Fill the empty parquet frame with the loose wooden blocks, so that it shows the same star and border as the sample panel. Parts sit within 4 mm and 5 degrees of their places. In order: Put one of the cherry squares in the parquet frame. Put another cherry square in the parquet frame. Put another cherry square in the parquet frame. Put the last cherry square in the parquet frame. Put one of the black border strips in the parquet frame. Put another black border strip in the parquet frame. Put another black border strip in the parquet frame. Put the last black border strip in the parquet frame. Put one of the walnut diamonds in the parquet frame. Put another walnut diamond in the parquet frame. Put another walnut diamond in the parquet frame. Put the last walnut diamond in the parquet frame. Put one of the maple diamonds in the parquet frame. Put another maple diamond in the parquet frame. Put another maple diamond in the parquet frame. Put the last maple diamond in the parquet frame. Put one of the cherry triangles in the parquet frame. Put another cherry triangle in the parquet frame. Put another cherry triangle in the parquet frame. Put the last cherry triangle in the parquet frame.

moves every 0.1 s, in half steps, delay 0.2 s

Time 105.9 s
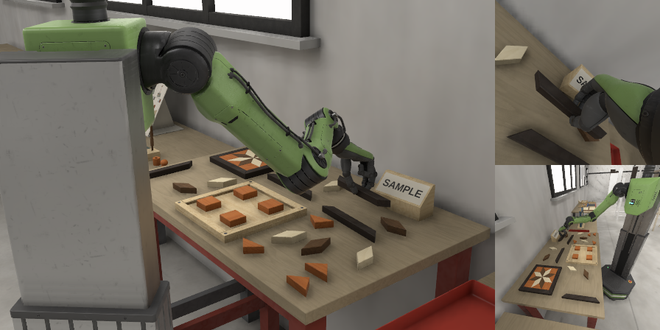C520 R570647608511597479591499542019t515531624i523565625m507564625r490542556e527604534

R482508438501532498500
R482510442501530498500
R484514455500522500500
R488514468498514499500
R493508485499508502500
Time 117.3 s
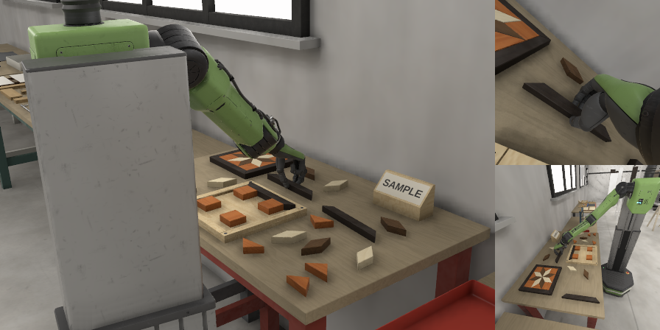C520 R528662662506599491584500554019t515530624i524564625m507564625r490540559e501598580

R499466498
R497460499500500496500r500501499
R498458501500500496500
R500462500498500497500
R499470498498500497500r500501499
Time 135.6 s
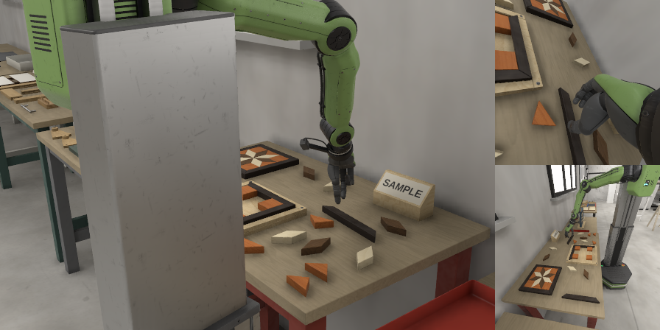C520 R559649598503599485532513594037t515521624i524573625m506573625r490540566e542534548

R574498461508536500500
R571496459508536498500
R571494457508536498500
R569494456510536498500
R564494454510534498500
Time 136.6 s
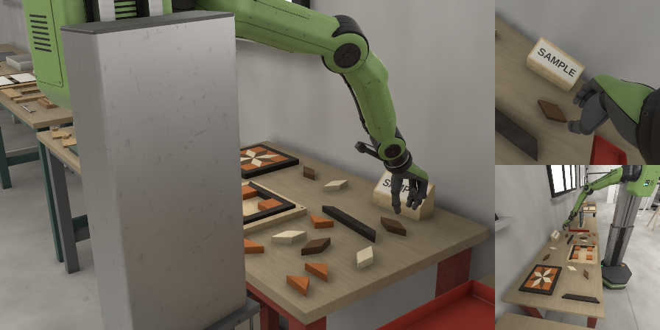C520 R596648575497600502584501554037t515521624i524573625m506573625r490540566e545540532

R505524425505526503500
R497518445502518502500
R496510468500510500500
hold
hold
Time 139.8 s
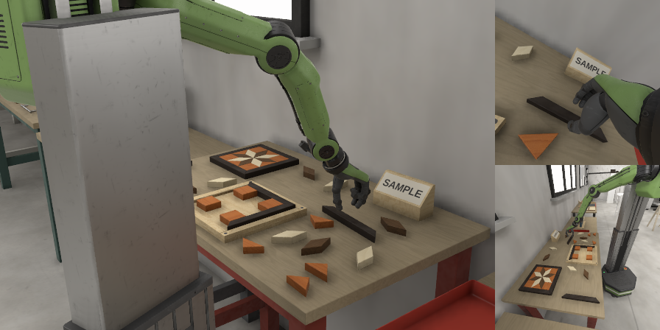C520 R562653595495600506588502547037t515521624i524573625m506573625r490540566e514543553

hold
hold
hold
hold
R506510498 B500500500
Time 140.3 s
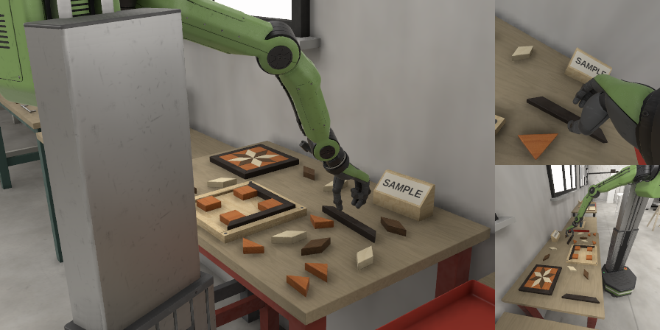C520 R561653596495600506588502547037t515521624i524573625m506573625r490540566e514543554

R508522498
R508536498502500498500
R506542496502500498500
R502538496
R502526498502500500500
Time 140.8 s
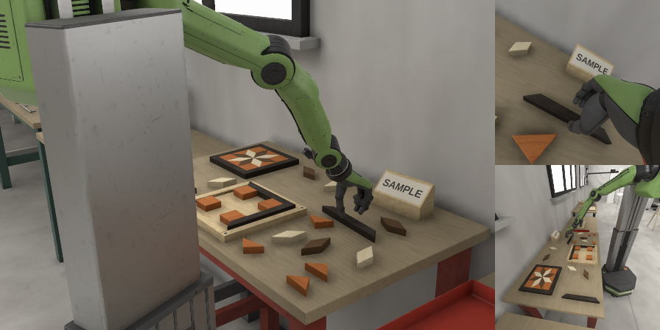C520 R563660595496600507588500547037t515521624i524573625m506573625r490540566e509554551

R500512500
hold
hold
Rt500503500i500496500m500496500
Rt500511500i500488500m500488500
Rm500488500
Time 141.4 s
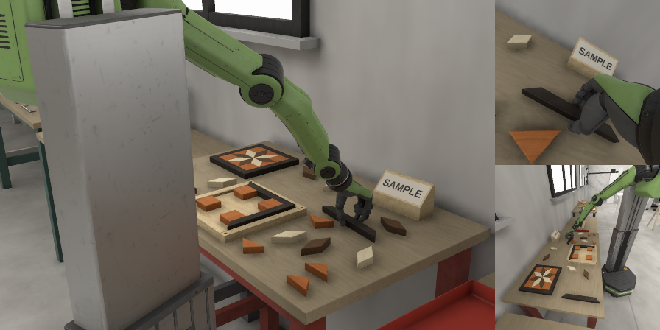C520 R563663595496600508588500547037t515521624i524573625m506573625r490540566e506560551

Rt500501500i500499500m500499500
Rt501504499i499500499m500500499r500500499
Rt501510497i499497498m499498498r500500497
Rt501516496i499491498m499492497
Rr500500497
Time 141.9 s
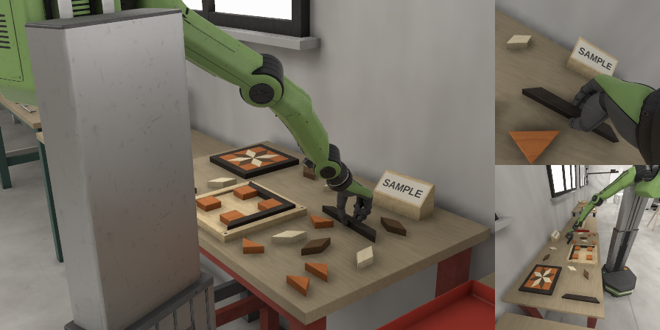C520 R563663595496600508588500547022t515528624i523565625m506565625r490540565e506559551

Rt501513497r500500497
hold
Rr500500497
Rm500494498r500500497
R500492500
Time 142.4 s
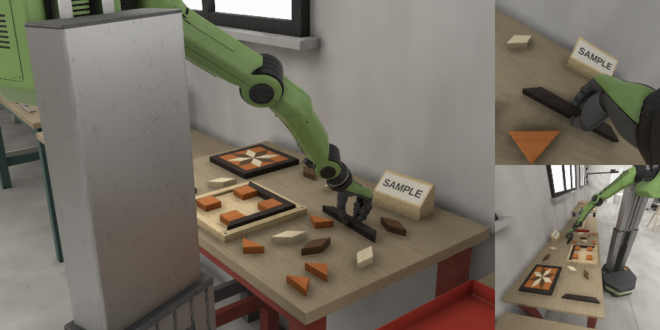C520 R563663595496600508588500547019t515530624i523564625m506564625r490540561e506560551

R500482502r500501498
R506462512500498498500
R513446526500498494500
R516438549502496490500t501513496r500501499
R509442570506496488500
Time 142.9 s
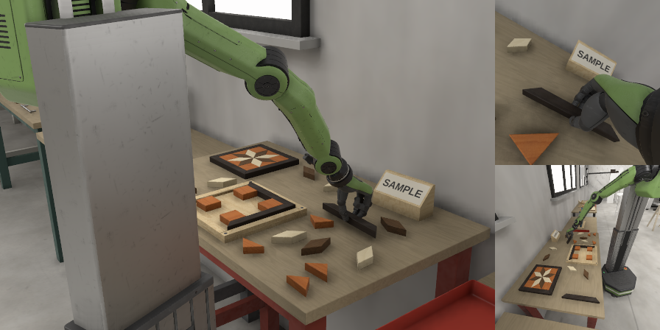C520 R564657597497600507588499548019t515530624i523564625m506564625r490541557e511550553

R479458581509496486500
R447480578511498484500r499501499
R420494563511498486500
R406500548510498488500
R399500530508498490500
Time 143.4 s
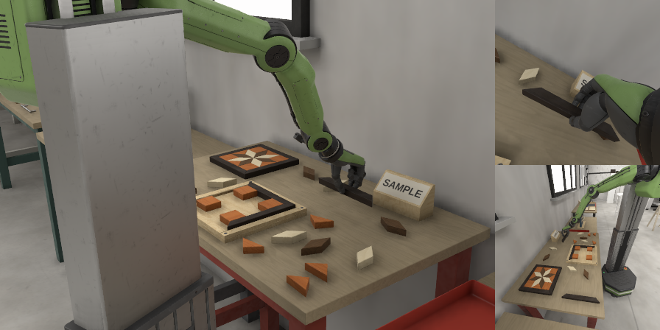C520 R559647615509598515585484550019t515530624i523564625m506564625r490543556e511542563

R395500516506498494500
R394498504504496498500
R396500494500494500500
R397500486498494502500
R397500482498494504500
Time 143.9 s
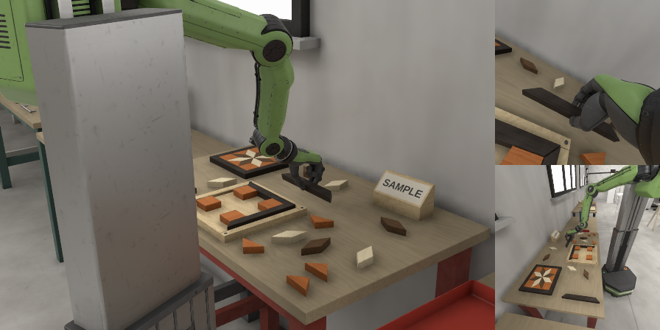C520 R531647620515597520583476551019t515530624i523564625m506564625r489543556e510540568

R397500478496494504500
R397500476496496506500
R397500478496496508500
R397500478496498508500
R397502480494498508500
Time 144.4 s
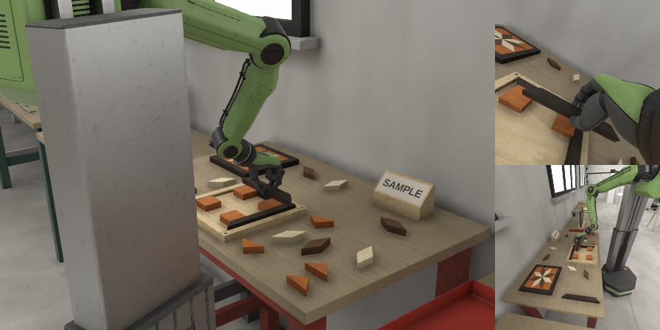C520 R503647615511598518581481555019t515530624i523564625m506564625r489543556e508544567

R399504482494498510500
R403512482492500512500
R409520481493502514500
R433524484492500512500
R460522487494500510500
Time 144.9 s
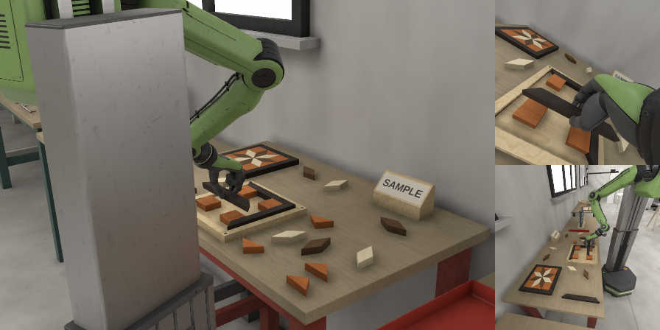C520 R476649609502599513582491557019t515530624i523564625m506564625r489543556e503558560

R482516493
hold
R500500498500500502500
hold
hold
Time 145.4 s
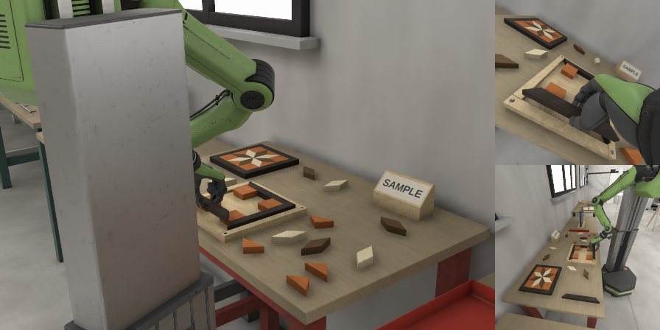C520 R468652607496599509582498557019t515530624i523564625m506564625r489543556e501563557

R500500500
R500506500
R500510500500502502500
R500510500
R500510500498500502500
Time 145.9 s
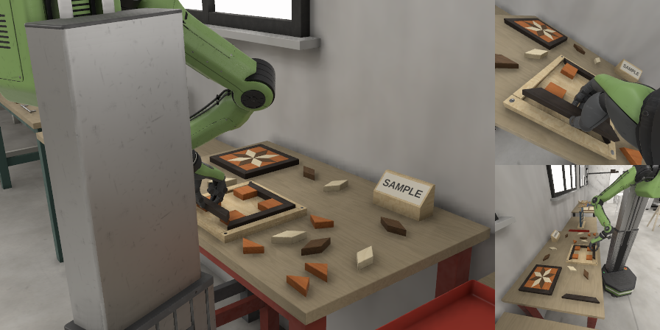C520 R468653607495599509583499556019t515530624i523564625m506564625r489543556e501564557

R500510500
R500510500
R500510500
R500510500498500500500
R500510500
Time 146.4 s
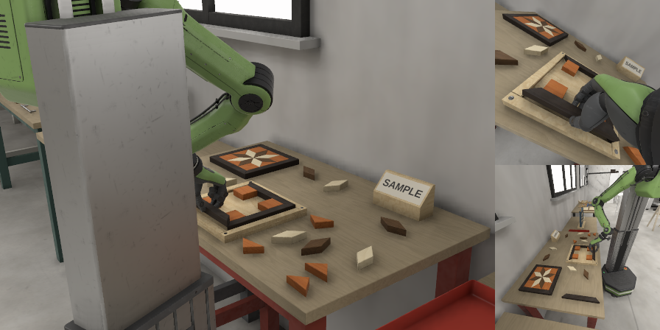C520 R468656607494599508583500556019t515530624i523564625m506564625r489543556e500565556

R498510500498500502500
R498508500
hold
hold
Rt501512497m500495499
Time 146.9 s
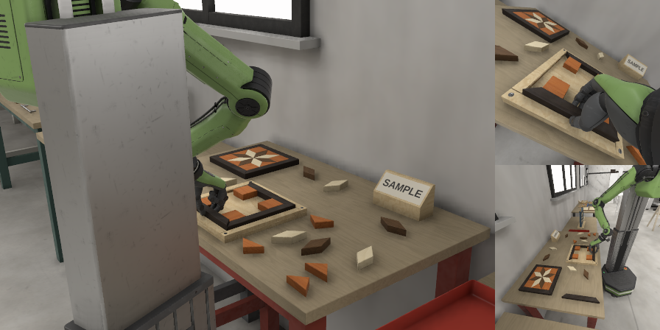C520 R468659607493599507583502556019t515530624i523564625m506564625r489543556e499567555

Rt500505499i499497499m500498499
Rt500499500i500501500m500501500
Rt500498500i500502500m500502500
Rt500497500i500503500m500503500
Rt500497500i500504500m500504500
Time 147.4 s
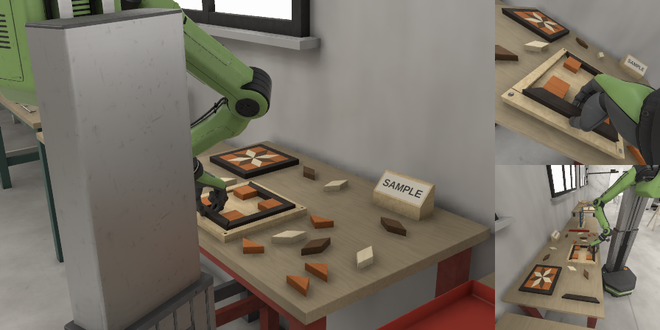C520 R468659607493599507583502556022t515528624i523565626m506566625r489543556e499567555

Rt500496500i500505500m500504500r500499503
Rr501498506
Rr501498508
Rt500498500m500501500
Rr500499504
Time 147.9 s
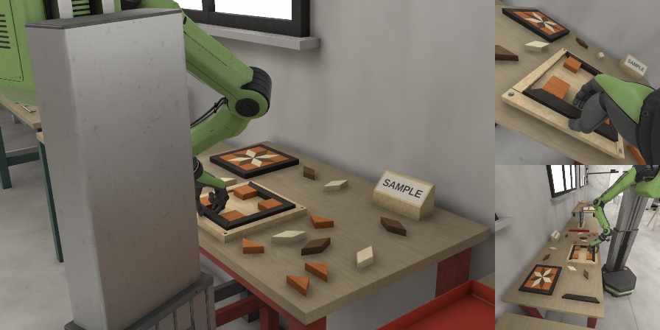C520 R468659607493599507583502556031t515524624i523571626m506570625r490541561e499567555

hold
Rr500500502
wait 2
R500484498502500498500
R498468500504502498500
R488460508508510496500
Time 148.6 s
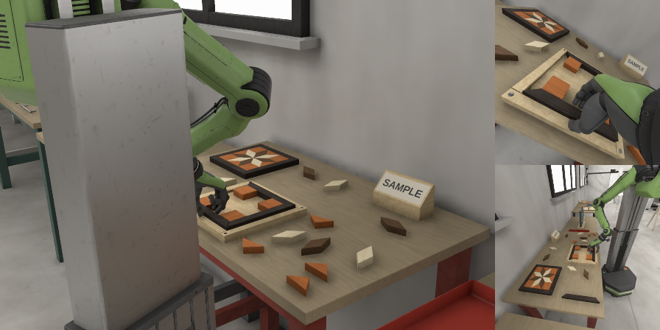C520 R468658607493599508583501556033t515523624i523571626m506571625r490540566e499566555

R475460519512522494500t500498500i500502500m500502500
R461468529512528496500
R453480536510532498500m500502500
R447492538508536498500
R445498540506536500500
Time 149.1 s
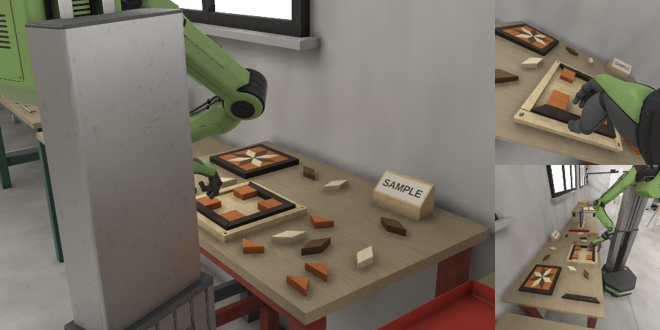C520 R461649613500598518592494538037t514521624i523573626m506573625r490540566e493571559

R445502540504534502500
R445502538502534502500
R445500534500536500500
R447500534500536500500
R449500534500536500500
